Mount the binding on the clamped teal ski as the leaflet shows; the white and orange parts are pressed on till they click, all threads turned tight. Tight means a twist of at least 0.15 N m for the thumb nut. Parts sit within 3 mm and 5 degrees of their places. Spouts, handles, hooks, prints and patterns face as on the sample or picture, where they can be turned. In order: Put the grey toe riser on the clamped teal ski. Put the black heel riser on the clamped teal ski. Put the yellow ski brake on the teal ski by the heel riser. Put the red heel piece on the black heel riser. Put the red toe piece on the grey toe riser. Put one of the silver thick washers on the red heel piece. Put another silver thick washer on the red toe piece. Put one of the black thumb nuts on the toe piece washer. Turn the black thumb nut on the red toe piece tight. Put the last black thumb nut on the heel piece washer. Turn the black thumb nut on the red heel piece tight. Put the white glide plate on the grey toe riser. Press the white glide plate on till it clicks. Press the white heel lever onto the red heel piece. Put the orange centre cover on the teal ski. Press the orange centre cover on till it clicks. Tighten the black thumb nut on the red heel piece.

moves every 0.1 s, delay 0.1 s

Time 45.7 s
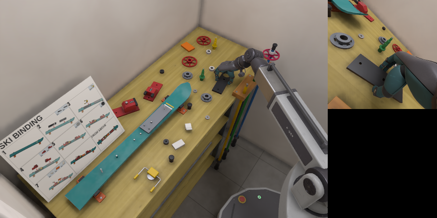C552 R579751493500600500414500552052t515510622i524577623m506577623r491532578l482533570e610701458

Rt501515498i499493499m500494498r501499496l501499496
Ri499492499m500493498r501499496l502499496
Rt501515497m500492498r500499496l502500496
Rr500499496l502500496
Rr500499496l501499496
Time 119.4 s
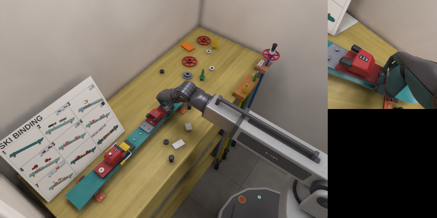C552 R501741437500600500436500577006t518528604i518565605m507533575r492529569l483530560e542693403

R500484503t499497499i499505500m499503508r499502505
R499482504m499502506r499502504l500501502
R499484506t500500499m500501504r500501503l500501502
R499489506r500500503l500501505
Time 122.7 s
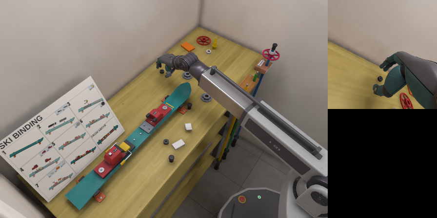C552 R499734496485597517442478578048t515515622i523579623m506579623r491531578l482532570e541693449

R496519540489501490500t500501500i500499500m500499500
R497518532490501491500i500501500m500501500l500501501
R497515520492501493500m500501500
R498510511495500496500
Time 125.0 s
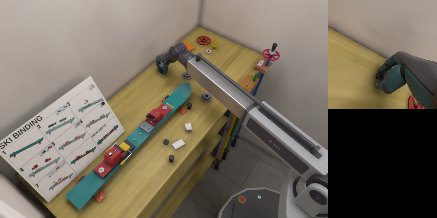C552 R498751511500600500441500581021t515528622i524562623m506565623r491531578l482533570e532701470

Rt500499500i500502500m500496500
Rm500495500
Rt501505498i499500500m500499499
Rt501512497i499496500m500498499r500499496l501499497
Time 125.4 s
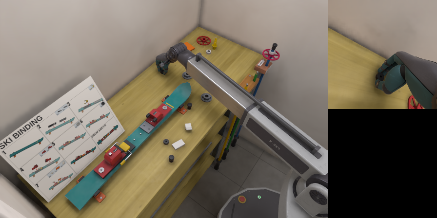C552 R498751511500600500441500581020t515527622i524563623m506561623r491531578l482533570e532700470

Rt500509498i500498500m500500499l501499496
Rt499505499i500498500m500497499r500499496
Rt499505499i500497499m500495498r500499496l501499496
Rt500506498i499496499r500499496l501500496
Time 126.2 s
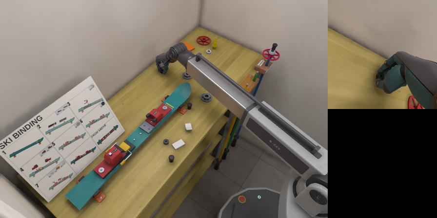C552 R498751511500600500441500581017t515531622i523562623m507563623r492529569l483531560e532700470

R499496499t500508498r500499496l501500498
R500491495500499500500
R501487489500497500500
R501483479503494502500
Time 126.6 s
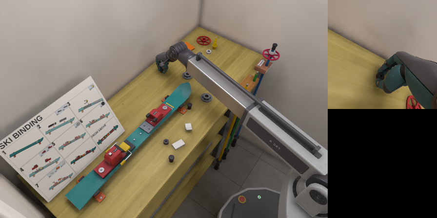C552 R498747509500600500439500580017t515531622i523562623m507563623r492528567l484531558e533697469

R501481470505491504500
R502480460507489506500
R503482453508487506500r500501498
R504484450508485506500t500510497i500496499m499494498l500500499
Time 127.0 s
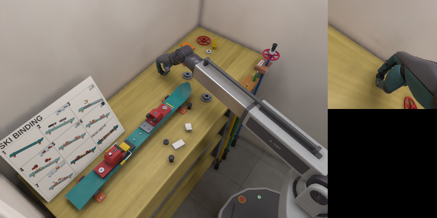C552 R499739492492599510428487568017t515531622i523562623m507563623r492528566l484531558e541694452

R503486450507485505500t500511497i500495499r500500497
R502487450506485503500m500493497r500500497
R502488449504485501500
R502489450501485499500t501511496m500493497
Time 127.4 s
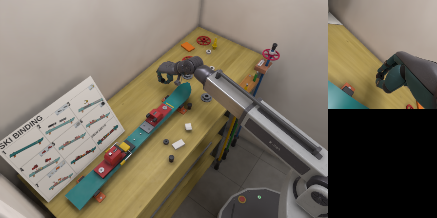C552 R499733473484597517417478551016t515531622i524561623m506563623r492528564l483531556e548693437

R501490450498485496500
R501492450496485494500
R501495452494485492500
R500500458493487491500
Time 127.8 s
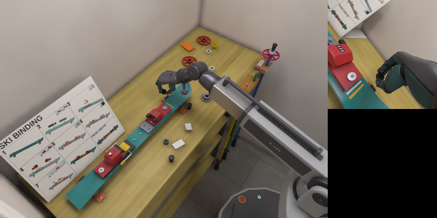C552 R500730451487599512407484532016t515531622i524561623m506563623r492528564l483531556e551688423

R499502467492489490500
R499504477493492492500
R499504487495496494500
R500503495
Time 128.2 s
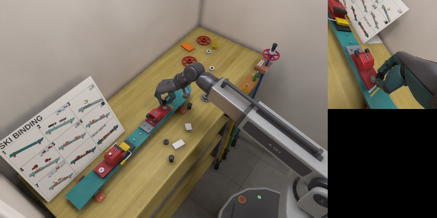C552 R501730438498600502402498519016t515531622i524561623m506563623r492528564l483531556e548684418

hold
hold
hold
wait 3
R499502500
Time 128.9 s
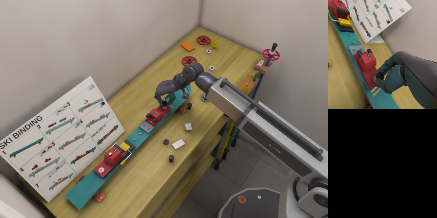C552 R501731437500600500402500519016t515531622i524561623m506563623r492528564l483531556e547684418

R499504500
R499505501
R499505501
R499505500
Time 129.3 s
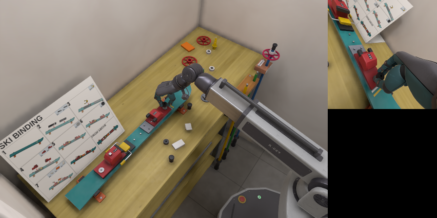C552 R501733437500600500402500519016t515531622i524561623m506563623r492528564l483531556e547686418

R500504500
R500504500
R499504501
R499505501
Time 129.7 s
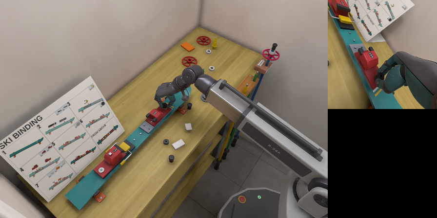C552 R501734437500600500402500519016t515531622i524560622m506562622r492528564l483531556e547687418

R499500500
hold
R499500501
hold
hold
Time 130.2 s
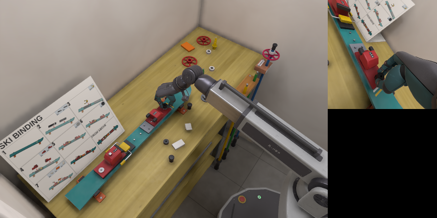C552 R501735437500600500402500519016t515530622i524560622m506562622r492528564l483531556e547687418

hold
R499500501500512500500
R499501501500526500500
R499501501500535500500
R499500501500539500500
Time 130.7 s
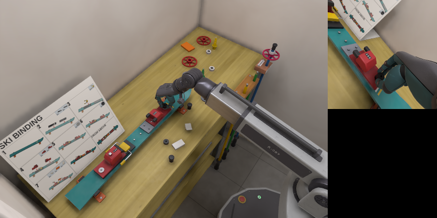C552 R501735437500600499413500549016t515530622i524560622m506562622r492528564l483531556e546688411

R499500501501537500500
R499500501501532500500
R499500501500520500500
hold
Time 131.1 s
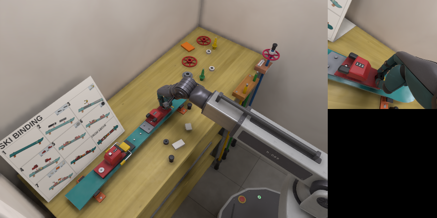C552 R501735437499600500441500581016t515530622i524560622m506562622r492528564l483531556e541688403

hold
hold
Rt501506498i499498499m500497499r500500499
Rt500499500i500499500m500499500r500500501
Ri500501500m500501500r499500500
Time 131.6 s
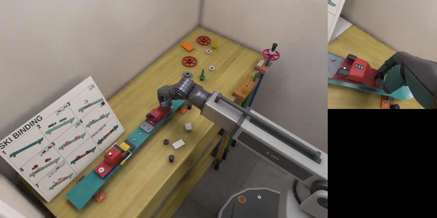C552 R501735437499600500443500582017t515529622i524560622m506562622r492528564l483531556e540688402

Rr500500499
Rt500500499i500502500m500502500r500500499
Rt500499500i500502500
Rt500495500i500506500m500505500r500500501l500500501
Rt500494500i500509500m500507500r499501506l500500502
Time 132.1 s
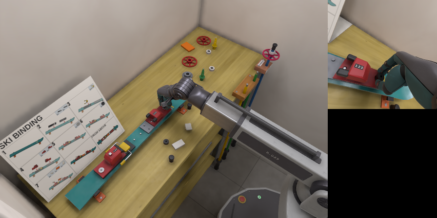C552 R501735437499600500443500582021t515527622i524562623m506564622r492528565l483531557e540687402

Rt500496500i500508500l500500508
Rt500499500m500504500r499502509l500499508
Rr500502507l499501509
Rl500501505
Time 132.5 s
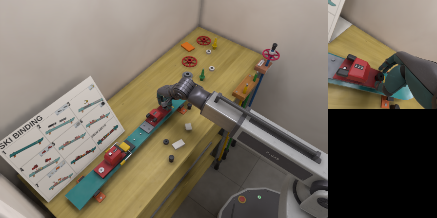C552 R501735437500600500443500582033t515523622i524571623m506571622r491530573l483530564e540687402

R494500503i500501500r500501503l500502504
R485500506
R481500510l500501502
R483500515l500500502
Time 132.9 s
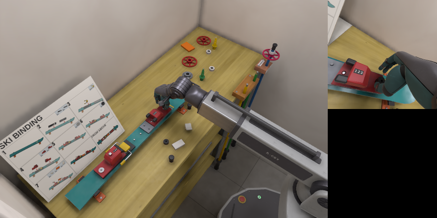C552 R496734439500600500443500582039t515518622i524572623m506572622r491531578l482532569e535687404

R492501519t500506499l500500502
R502501520t498507499
R511501515t496506499
R518501506t495502500
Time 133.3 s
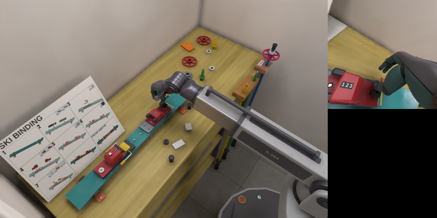C552 R494735446500600500444500583032t518525621i524572623m506572622r491531578l482532570e533687409

R518501496t495499500
R513500486t497498501
R505500482500500499500t499495501
R495501482t501493502
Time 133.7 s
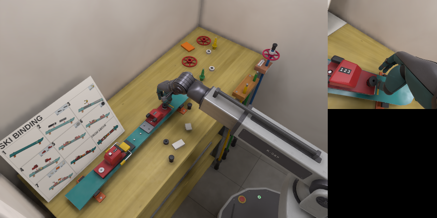C552 R501735443500600500443500582028t511529621i524572623m506572622r491531578l482532570e540687408

R486501488t504493502
R481500497t508497501
R481500507t509502500
R486501516t507507499
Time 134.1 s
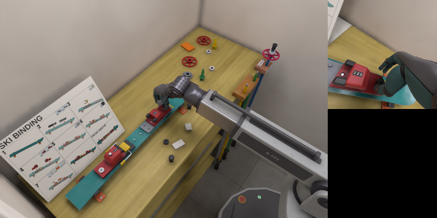C552 R496735439500600500443500582042t513515623i524572623m506572622r491531578l482532570e536687404

R496501520t503509499
R506500518t499509498
R514500511t496507499
R518501502t494503499
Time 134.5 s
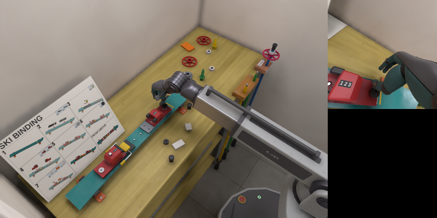C552 R495735446500600500444501583031t522526621i524572623m506572622r491531578l482532570e533687410

R516501492t493498500
R510501484t494494501
R500501482t497490502
R490501484t500489503
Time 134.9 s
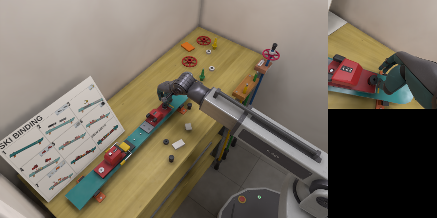C552 R501735441500600500443500582028t508529620i524572623m506572622r491531578l482532570e540688406

R483500491t506490503
R479500501t509496502
R483501511t509502501
R491501519t506507500
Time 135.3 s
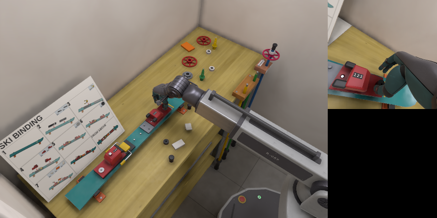C552 R495735440500600500443501582043t514513623i524572623m506572622r491531578l482532570e535687404

R501500520t502510499
R510500516t498511498
R516501507t494508498
R518501497t492502499
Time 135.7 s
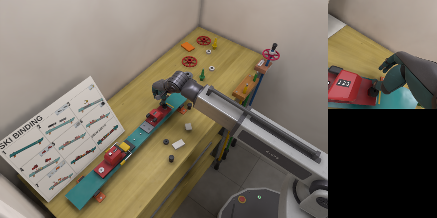C552 R496735446500600500444501583030t523527621i524572623m506572622r491531578l482532570e534687410

R514501488t492497501
R506501482t494492502
R495501482t497489503
R486501487t502488503
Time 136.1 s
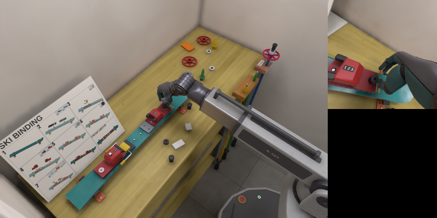C552 R501735441500600500443500582029t506528620i524572623m506572622r491531578l482532570e539687405

R481501496t508491502
R480501506t510498501
R486501515t509505500
R495501520t506510499
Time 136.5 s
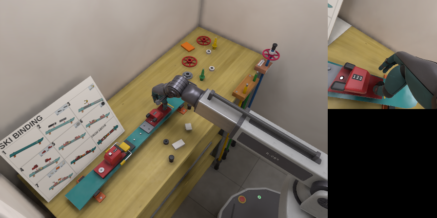C552 R494735440500600500443501582045t515512623i524572623m506572622r491531578l482532570e534687405

R505500518t501512499
R514500512t496511498
R518500503t493507499
R517501492t492501500
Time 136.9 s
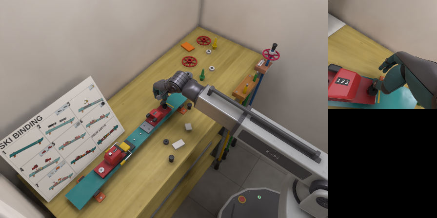C552 R497735446500600500444500583028t522529621i524572623m506572622r491531578l482532570e535687410

R510501485t493496501
R501501481t495490502
R495501484t499487503
R495501491t504485504
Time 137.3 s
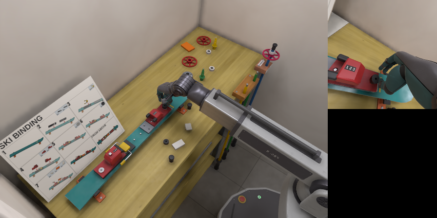C552 R501735440500600500443500582029t506528620i524572623m506572622r491531578l482532570e539687405

Rt509490503
Rt508496501
Rt504501500
R498500500t501504499
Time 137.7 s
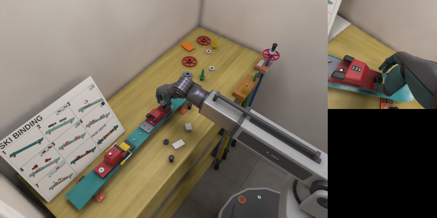C552 R500735439500600500443500582038t516519623i524572623m506572622r491531578l482532570e539688404

R496501501t499504499
R494501501t499504499
R494500501
R493500502t501506499
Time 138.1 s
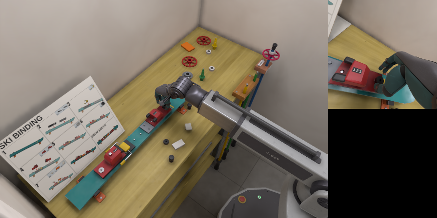C552 R498735439500600500443500582039t514518622i524572623m506572622r491531578l482532570e537688404

R493501504t502508499
R494501504t502510499
R494500505t501511499
R495500506t499512499
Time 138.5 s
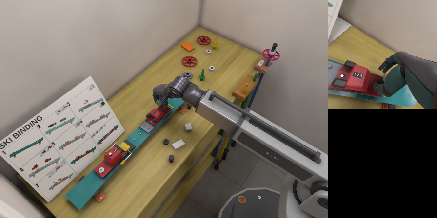C552 R496735439500600500443501582039t517518623i524572623m506572622r491531578l482532570e535688405

R496501507t498511498
R497501507t496508498
R499500507
R500500507t495502499
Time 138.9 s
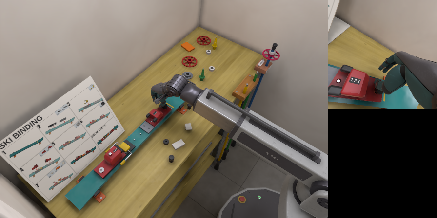C552 R494735442500600500444500583027t518529621i524572623m506572622r491531578l482532570e533688407

R500500507t495499500
R501501506t496497501
R502501505t498495501
R503500505t500494501
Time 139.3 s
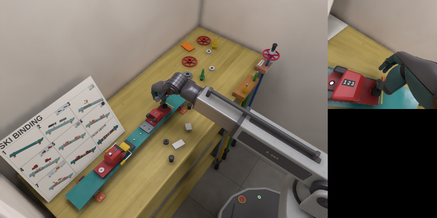C552 R495735444500600500443500582028t514529621i524572623m506572622r491531578l482532570e533688409

R504500505t501493501
R505500503t501493501
R505501502t499493501
R506501501t498492501
